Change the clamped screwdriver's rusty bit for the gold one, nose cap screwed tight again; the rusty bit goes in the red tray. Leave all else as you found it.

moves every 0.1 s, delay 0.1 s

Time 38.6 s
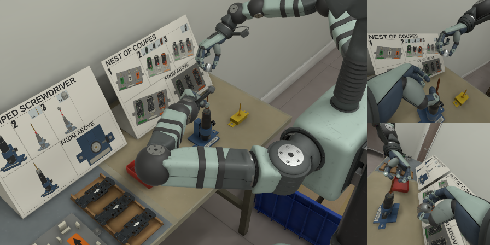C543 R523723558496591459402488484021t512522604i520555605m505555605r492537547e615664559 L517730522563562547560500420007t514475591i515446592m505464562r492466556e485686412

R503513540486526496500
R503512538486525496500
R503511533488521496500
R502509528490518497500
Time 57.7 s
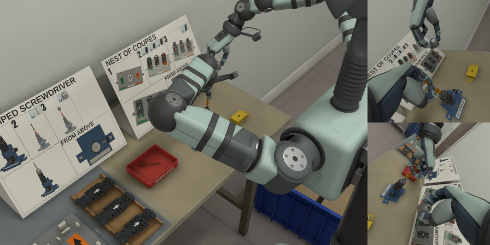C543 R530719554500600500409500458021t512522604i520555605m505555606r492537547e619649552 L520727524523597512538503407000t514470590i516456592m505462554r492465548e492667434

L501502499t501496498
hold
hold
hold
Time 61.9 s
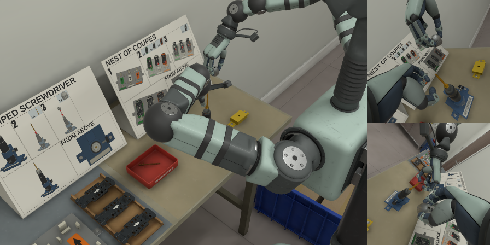C543 R527718543500600500425500433021t512522604i520555605m505555606r492537547e613649550 L513730522521597515538506408008t514475590i515446591m505464562r492466555e490670429

R488496452500476500500 L465494483506494488500e492520464
R491498460500477500500 L459495480508491483500e493525458
R494502474500480501500 L454495478509490479500e496526457
R498505487500484500500 L454495478510490479500
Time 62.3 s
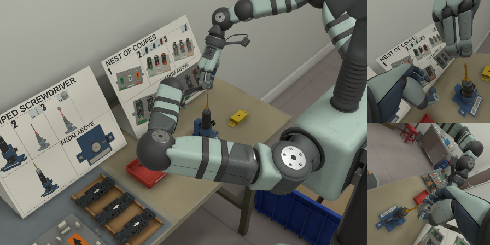C543 R522717525500600500453500412021t512522604i520555605m505555606r492537547e602648544 L498728515537589526548506412008t514475590i515446591m505463562r492466555e487676414

R501504497500491500500 L460496481509491481500
L468496485507492485500
L479497490505494490500
L488498494503497494500
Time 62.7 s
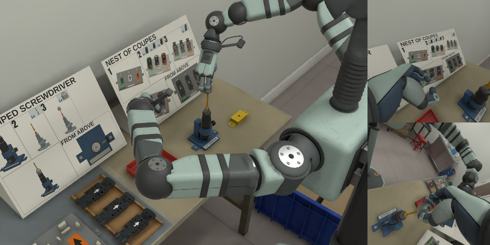C543 R521719523500600500463500407021t512522604i520555605m505555606r492537547e597650543 L482726509554574541559501419008t514475590i515446591m505463562r492466555e487684401

L496498497501499497500
L499499499
hold
hold
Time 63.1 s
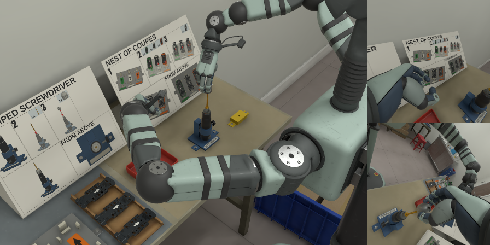C543 R521719523500600500463500407021t512522604i520555605m505555606r492537547e598650543 L479726507556571543560500420008t514475590i515446591m505463562r492466555e487685399

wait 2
R502500500 L503499501
R502500501
L503499501
hold
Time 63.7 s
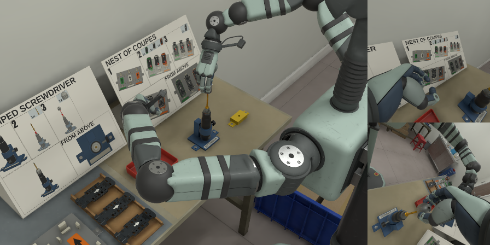C543 R521719523500600500462500407021t512522604i520555605m505555606r492537547e598650543 L480726508556571542560500420008t514475590i515446591m505463562r492466555e487685400

hold
hold
R503505501
R504511501
R503514501
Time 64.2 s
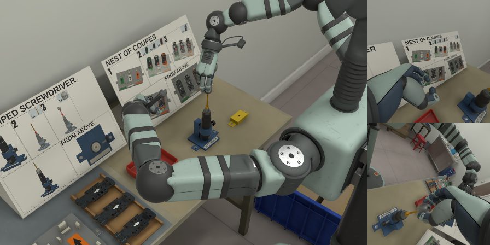C543 R521720524500600500462500407021t512522604i520555605m505555606r492537547e597650543 L480726508556571543560500420008t514475590i515446591m505463562r492466555e487685400

R502514500
R502513500
R502512500
R502510500
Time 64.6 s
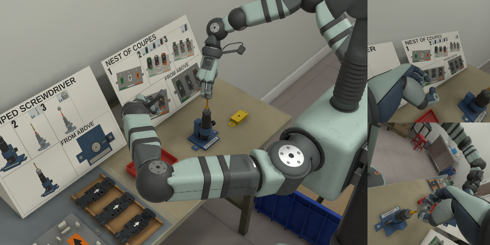C543 R522726524500600500462500407021t512522604i520555605m505555606r492537547e596652544 L480726508556571542560500420008t514475590i515446591m505463562r492466555e487685400

R502509500
R501507500
R501506500
hold
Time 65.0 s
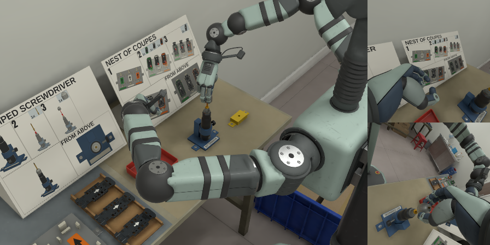C543 R522730524500600500462500407021t512522604i520555605m505555606r492537547e595654544 L480726508556571542560500420008t514475590i515446591m505463562r492466555e487685400

hold
R502499499
hold
hold
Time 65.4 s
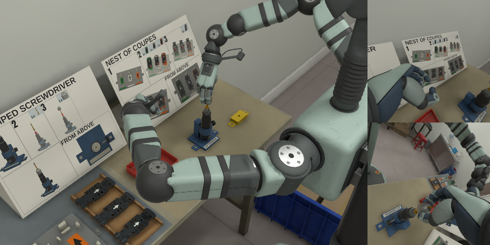C543 R522731524500600500462500407021t512522604i520555605m505555606r492537547e595654544 L480726508556571542560500420008t514475590i515446591m505463562r492466555e487685400

R501504500
R501508500500498500500
R501511500500493500500
R501511500500487500500
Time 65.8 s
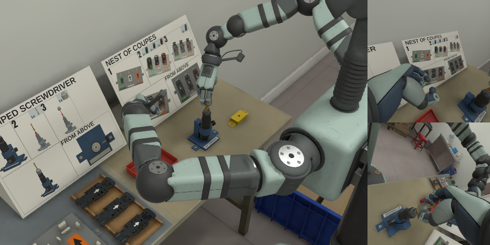C543 R522732524500600500463500407021t512522604i520555605m505555606r492537547e594655545 L480726508556571543560500420008t514475590i515446591m505463562r492466555e487685400

R502510500500482500500
R502508500500481500500
R502506500500481501500
R502505500500482501500
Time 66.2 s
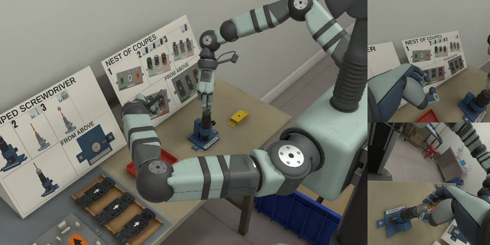C543 R522737524500600500485500401021t512522604i520555605m505555606r492537547e588658542 L480726508556571542560500420008t514475590i515446591m505463562r492466555e487685400

R502504500500488500500
R502504500500494500500
R502502500
Rt501513496i499494498
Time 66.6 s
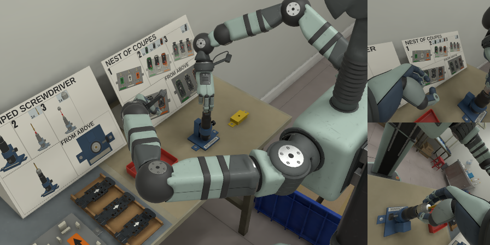C543 R521739524500600500504500400021t512522604i520555605m505555606r492537547e584661540 L480726508556571542560500420008t514475590i515446591m505463562r492466555e487685400

Rt501515496i499493498
Rt501517495i499492498m500493498
Rt501518495
hold
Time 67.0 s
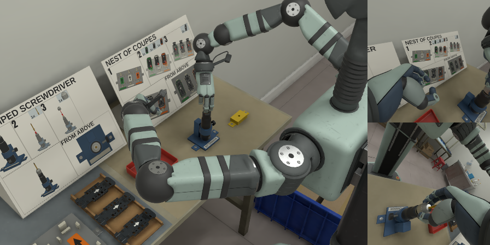C543 R522739524500600500504500400021t512522604i520554605m505555606r492537547e584661540 L480726508556571543560500420008t514475590i515446591m505463562r492466555e487685400

R502500500500509500500m501492497
R502500500500523500500
R502500500500537500500e525496521
R502500501500546500500
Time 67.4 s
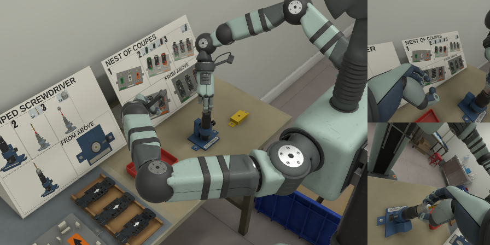C543 R521739524500600500490500401020t511522604i520554605m506555606r492537547e587660542 L480726508556571543560500420008t514475590i515446591m505463562r492466555e487685400

R502500501500550500500
R501500501500552500500t505517495m499491497
R501500501500553500500
R502500501500552500500
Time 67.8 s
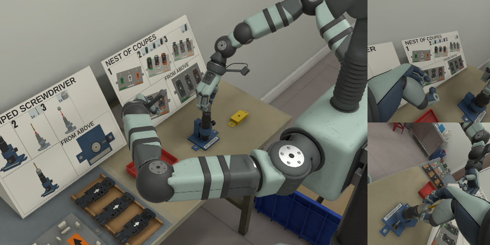C543 R521739524500600500422500437020t511522604i520555605m506556606r492537547e602655549 L480726508556571543560500420008t514475590i515446591m505463562r492466555e487685400

R502500501500552500500
R502501500500552500500e488487483
R502501500500552500500i498490497
R502501500500552500500
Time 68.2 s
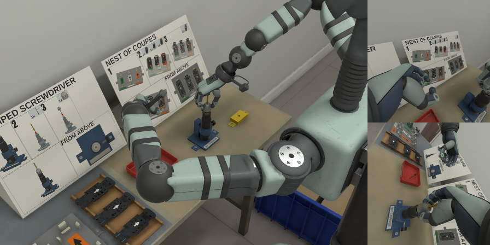C543 R521739524500600500400500507020t512523604i520555606m505556606r492537547e598649543 L480726508556571543560500420008t514475590i515446591m505463562r492466555e487685400

R502501500500552500500
R502501500500553500500
R502501500500549500500
R503501500500544499500t502515495
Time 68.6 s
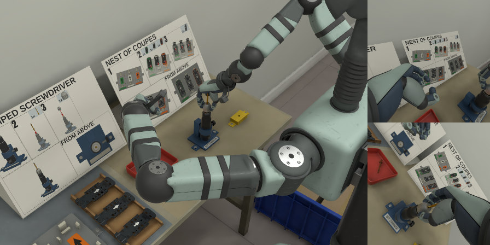C543 R521739524500600500425500566020t513523604i520555605m505556606r492537547e587646529 L480726508556571543560500420008t514475590i515446591m505463562r492466555e487685400

R503501500500535499500t501508498i499495499m500496499
R503501500500524500500t499500500i500500501m500501500
R503501500500507500500i500501500
R503501500499490500500t499500500m500501500e504500511
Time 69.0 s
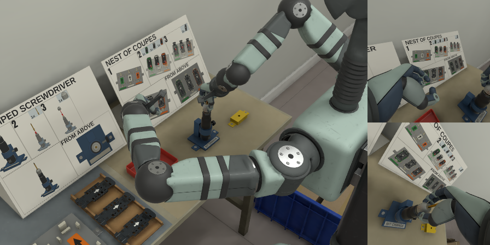C543 R521739524500600501468499595023t513521604i521557606m505557606r492537547e577649516 L480726508556571542560500420008t514475590i515446591m505463562r492466555e487685400

R502500500499473500500t500499500i500500499m500501500
R502500500500459500500t500499500i500501500m500502500
R502499500500450500500t500495500i500505500m500506500r500500501
R502498500500446500500t500495500i499506499m500506499r500499504
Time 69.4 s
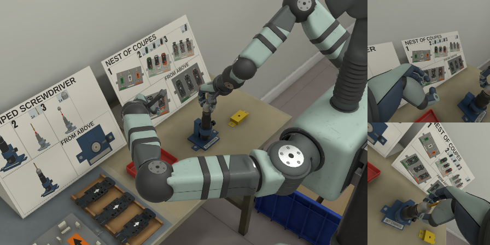C543 R522739524500600500438500578025t513520604i521558606m505558606r492537547e583647524 L480726508556571542560500420008t514475590i515446591m505463562r492466555e487685400

R501498500500445500500t500497500m500503499r500499504e540512552
R501499501500445501500i499501500r500499504
R501499501500445501500r500499504
R500498500500445501500
